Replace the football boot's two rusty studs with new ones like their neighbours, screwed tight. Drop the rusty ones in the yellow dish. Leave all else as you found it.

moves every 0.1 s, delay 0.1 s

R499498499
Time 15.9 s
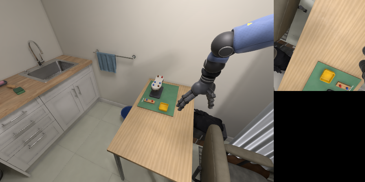C539 R588622368499600500400499498152t500408677i515590678m485590678e656476305 E500539

E510505
E534516
E567531
E598546
R498499499 E618556
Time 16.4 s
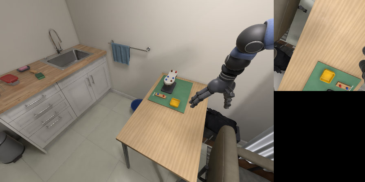C543 R611620353499600500401499516152t500408677i515590678m485590678e666474278 E510543

E622558
E610551
E581538
hold
hold
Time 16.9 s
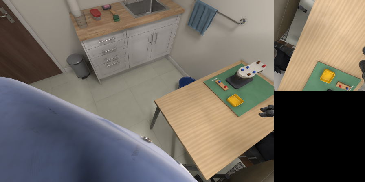C558 R660616280499600500426499567152t500408677i515590678m485590678e667470188 E543559

hold
hold
hold
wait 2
B500501500
B502506499
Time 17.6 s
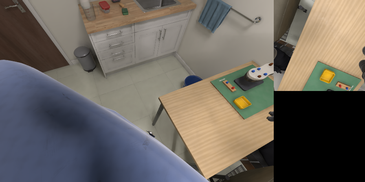C560 R662616274499600500428499570152t500408677i515590678m485590678e664469181 E545560

B505513498
B508520496
B511527495
B514535494
B516542494
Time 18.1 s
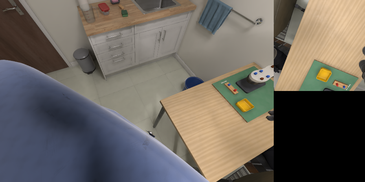C560 R661616275499600500428499570152t500408677i515590678m485590678e665469182 E545560

B519547493
B521552491
B522556490
B524560490
B525562490
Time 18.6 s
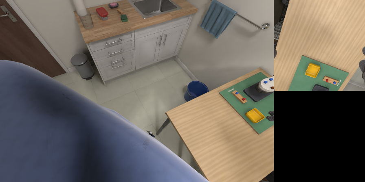C560 R661616275499600500428499570152t500408677i515590678m485590678e666469180 E545560

B526564490
B526566490
B526566489
B525564489
B525562490
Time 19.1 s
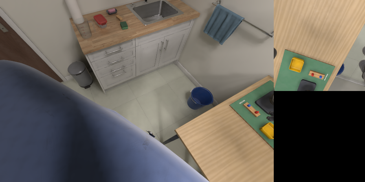C560 R662616274499600500428499570152t500408677i515590678m485590678e666469179 E545560

B524560490
B522556491
B520551492
B518546492
B516541493
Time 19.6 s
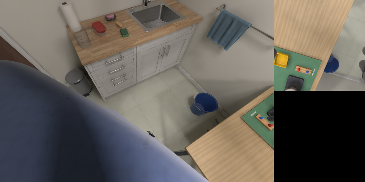C560 R662616274499600500428499570152t500408677i515590678m485590678e666470178 E545560

B514534494
B511527496
B508520497
B505513498
hold
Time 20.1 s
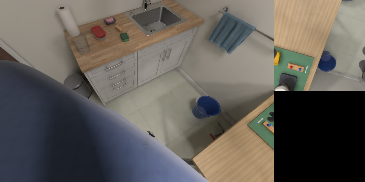C560 R662616273499600500428500570152t500408677i515590678m485590678e665470179 E545560

B505505499
B512511497
B520518495
B528525494
B535532493
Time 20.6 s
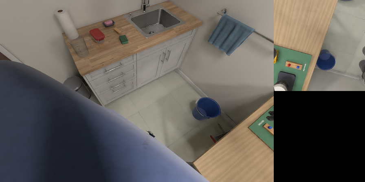C559 R662616276499600501428499570152t500408677i515590678m485590678e664470183 E545560

B541537491
B545540490
B547543490
B548544490
R498498499 B548543491
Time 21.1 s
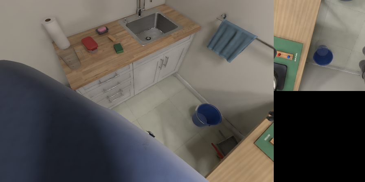C560 R662616275499600500428499570152t500408677i515590678m485590678e665470179 E545560

B545540491
B540536492
B535532493
B528526494
B520519496
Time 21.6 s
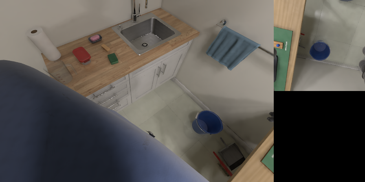C560 R662616273499600500428499570152t500408677i515590678m485590678e664469178 E545560

B512511498
B505503499
B506499500
B512498499
B519497498
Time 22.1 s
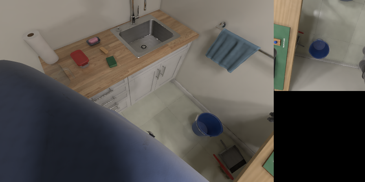C560 R662615274499600501428499570152t500408677i515590678m485590678e665470181 E545560

B526495498
B532494498
B537494497
B542494497
B545493496
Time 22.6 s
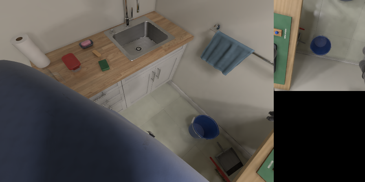C560 R662616274499600500428499570152t500408677i515590678m485590678e663470181 E545560

B548492496
B549492497
B550492497
B549492496
B547492496
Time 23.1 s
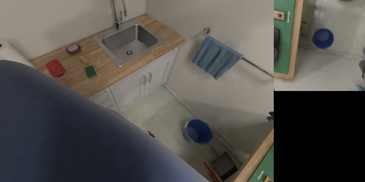C560 R662616274499600500428499570152t500408677i515590678m485590678e662470180 E545560

B545493497
B541494497
B536494497
B530495498
B524496499
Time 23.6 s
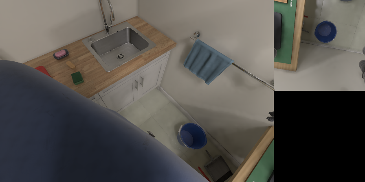C560 R661616274499600500428499570152t500408677i515590678m485590678e662469180 E545560

B517498499
B509499499
hold
hold
hold
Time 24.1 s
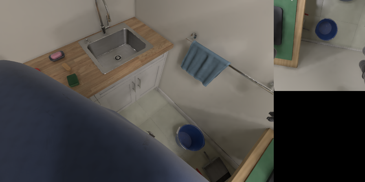C560 R661615274499600500428499570152t500408677i515590678m485590678e664469180 E545560

hold
hold
hold
hold
hold
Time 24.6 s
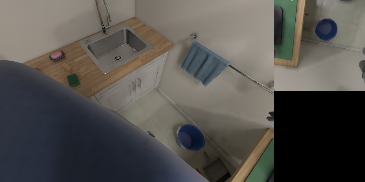C560 R662616274499600500428499570152t500408677i515590678m485590678e664470181 E545560

hold
E491498
E470495
E441490
E410485
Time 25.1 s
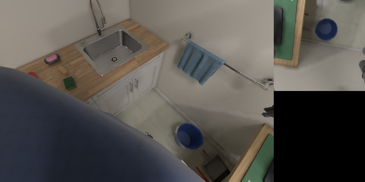C559 R659616285499600500424499565152t500408677i515590678m485590678e668470192 E541559

E383480
E361476
E345474
E338473
E338473
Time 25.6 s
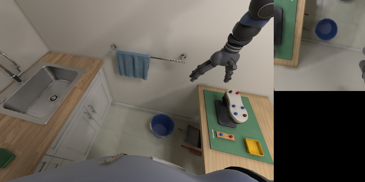C552 R592618369499600500400499501152t500408677i515590678m485590678e658471303 E501553

E347474
E364477
E387481
E416486
E448491
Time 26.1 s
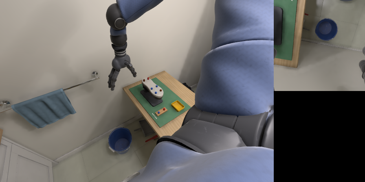C545 R475620389500600499427499432152t500408677i515590678m485590678e568474387 E458545

hold
hold
hold
hold
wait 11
R508502504501507500500t500502500i500498500m500498500
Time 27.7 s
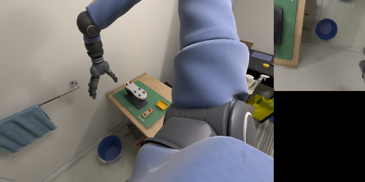C544 R454620383500600499436499423152t500408677i515590678m485590678e547474393 E450544

R517505510501516500500t500511500i500489500m500489500
R529508517501526500500t500512500i500488500m500488500
R538511523500534500500t500510499i500489499m500489499
R546515528500542500500t500508499i500490499m500490499
R551516531501547500500t500507500i500489500m500489500
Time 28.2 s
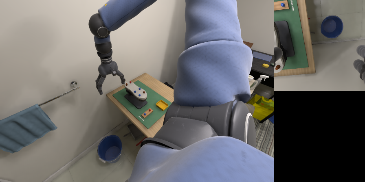C544 R466624391500600500413500451134t500420677i515577678m485577678e560481396 E450544

R553517531501549500500t500506500i500488500m500488500
R553517531500549500500t500506500i500488500m500488500e560543500
R553517530500549499500t500507500i500488500m500488500e559548498
R552516529501548499500t500508500i500488500m500488500e554550495
R544514524501541499500t500509500i500488500m500488500e545543493
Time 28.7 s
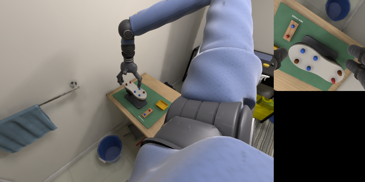C544 R494634409499600499408499540107t500431677i515560678m485560678e593503397 E450544

R536511519501534499500t500509500i500488497m500488497e534537493
R531509517501530498500t500509500i500488491m500488491e528536494
R528508516501527498500t500509500i500487485m500487485e526532493
R525507514501524499500t500509500i500488486m500488486e516511492
R524506513501523499500t500511496i500489491m500489491e507485491
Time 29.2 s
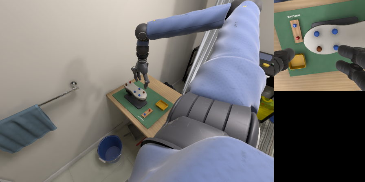C544 R513642421499600499452500588073t500444677i515539669m485539669e614525392 E450544

R523505512501521499500t500512490i500490496m500490496e504478491
R521504510501519499500t500512486i500491499m500491499e508490492
R515503507501515500500t500512486e507500495
R507501503t500510491i500496500m500496500
Rt500508496
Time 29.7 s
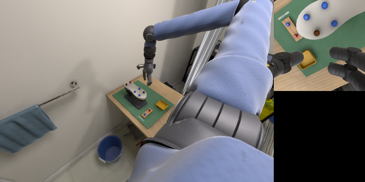C544 R525645428500600500488500599039t500463663i515525660m485525660e618519388 E450544

Rt500506499
Rt500505500
hold
Rt500505499i500497499m500497499
R500497498t500501500i500499500m500499500
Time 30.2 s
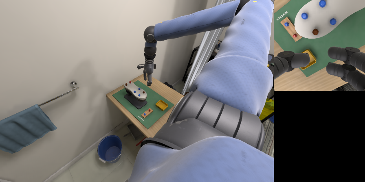C544 R525646428500600501489499599027t500474659i515523660m485523660e618519388 E450544

R500496497t500504498i500496498m500496498
Rt500501500i500501500m500501500
hold
Rt500499501
R500499499
R499503498
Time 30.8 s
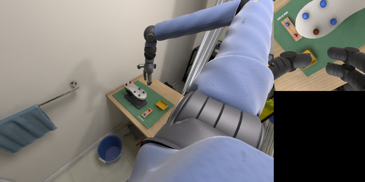C544 R525645428500600501489499599023t500476658i515522660m485522660e618518388 E450544

R497508497499501500500
R495515496
R494520495500501500500
R494522495
R493523495
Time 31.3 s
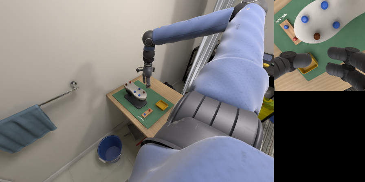C544 R523653426500600500491500600024t500476658i515522660m485522660e617525390 E450544

R493522495500501500500e496520507
R494519495e495513506
R496512497e496508504
R498504498e498505502
Re501504500
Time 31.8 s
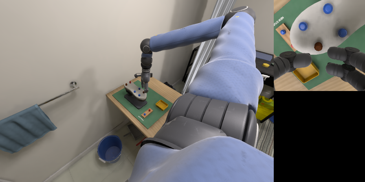C544 R520663425500600499491501600024t500476658i515522660m485522660e614533394 E450544

R500498498
hold
R500501498501501500500
R500505498
R500509498500502500500
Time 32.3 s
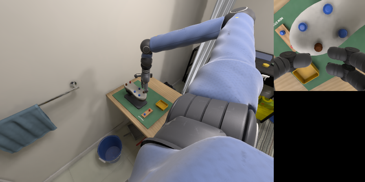C544 R520664425500600500492500600024t500476658i515522660m485522660e614533394 E450544

R500511498500502500500
R500511498
R500511498
R500509499
R500507498
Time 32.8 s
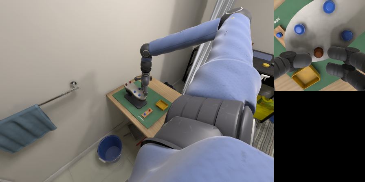C544 R520671424500600500494500600024t500476658i515522660m485522660e612534395 E450544

R500505498
R500502499
R500501499
Ri500501501
Rt500500501
hold
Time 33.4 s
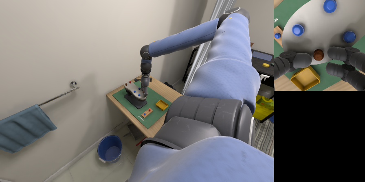C544 R520673425500600500494500600024t500476658i515522659m485522660e610534396 E450544

Rt500501501
R501498498t500505501i500496501m500495500
R501494498
R501493498t500504500i500495500
Rt500504500i500495500m500495500
R500497498500499500500i500495500
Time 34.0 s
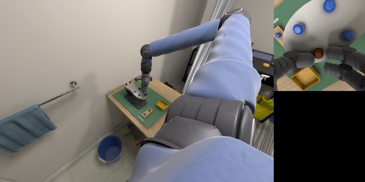C544 R520671424500600500494500600014t500481659i515518660m485517660e612535395 E450544

Rt500500499i500495500m500495500
Rt500498499i500495500m500495500
R500499499500499500500i500500499m500495500
Rm500495500
Rt500501500i500499499m500499500
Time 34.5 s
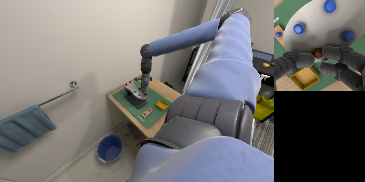C544 R520671425500600500492500600009t500480658i515514660m485510660e612535395 E450544

R500498498t500508496i500493497m500496497
R500498498500499500500t500515492i500487494m500491494
Rt500519489i500483491m500488492
Rt500518489
R500499499501499500500t500519488i500480489m500494497
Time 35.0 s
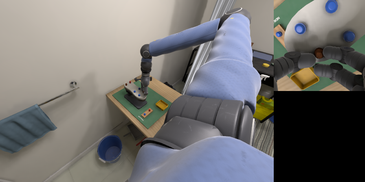C544 R520671424500600500491500600002t500483659i515515661m485500653e612534396 E450544

Rt500519488i500479489m500496500
R500499500500498500500i500478489
R500499500500495500500
R500499500500489500500t500520487i500477488m500496498
R500500501500484500500
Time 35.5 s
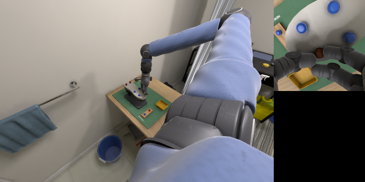C544 R520671425500600500485500599000t500483659i515515662m485497654e612534396 E450544

R500500501500479500500
R500500501500477500500
R500500501500482500500
R500500501500491499500
hold
